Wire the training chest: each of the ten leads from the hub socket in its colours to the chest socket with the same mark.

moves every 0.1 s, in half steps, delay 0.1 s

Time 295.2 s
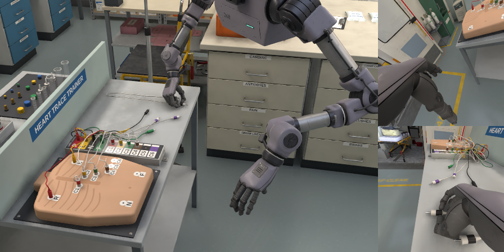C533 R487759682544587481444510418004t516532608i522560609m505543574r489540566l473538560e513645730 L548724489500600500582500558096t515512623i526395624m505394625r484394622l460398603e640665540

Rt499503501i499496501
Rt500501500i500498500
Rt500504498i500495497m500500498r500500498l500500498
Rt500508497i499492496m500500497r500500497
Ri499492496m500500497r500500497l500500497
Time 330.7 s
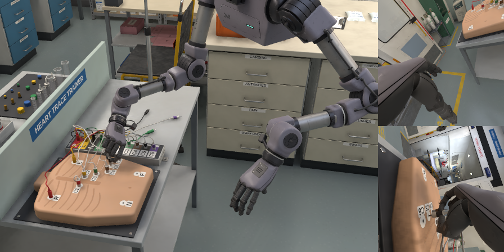C533 R427738551455572447546468417000t512535608i522555609m505545563r488543556l472540551e501686637 L548723489500600500582500558096t515512623i526395624m505394625r484394622l460398603e640665540

R501524510496500496500
R499526514496500496500i498475480l500500499
R499528514498500496500
R499528514
R501524514500500498500
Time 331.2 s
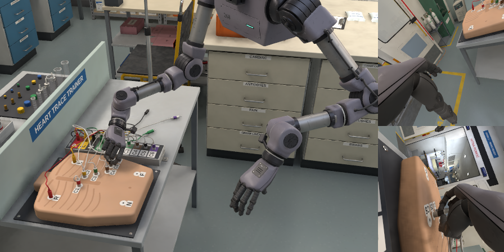C533 R427741551457571444545463419000t510538607i522556609m505545563r488543556l472540551e498686638 L548723489500600500582500558096t515512623i526395624m505394625r484394622l460398603e640665540

R503524514
R505524516t510524485m500500499
R507524518
hold
R505522518
R503522518
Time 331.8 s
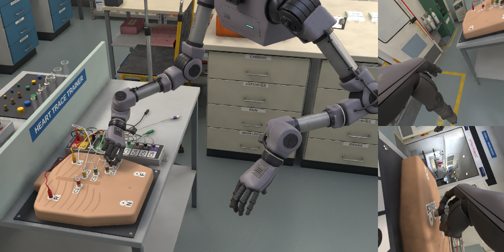C533 R427741551458571443545462419000t509540606i522557610m505545563r488543556l472540551e498686639 L547723489500600500582500558096t515512623i526395624m505394625r484394622l460398603e640665540

hold
hold
R503512508t510520487i498474481r500501499
R500502502t509516491i498477485
R498500500t509512494i499481489m500500499
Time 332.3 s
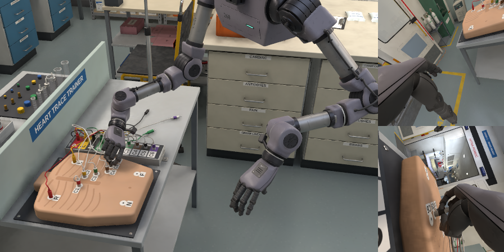C533 R427741551458571444544462419000t509540606i522557610m505545563r488543556l472540551e498686639 L548723489500600500582500558096t515512623i526395624m505394625r484394622l460398603e640665540

R498498500t508510495i499484491
Rt507506497i499489494m500499502r500499502l500499501
Rt505497500i500500498m500498507r500497506l500499504
Rt504492501i501507499m500499507r500498506l501497506
Rt504491502i501508500m500498509r500497507l501497506
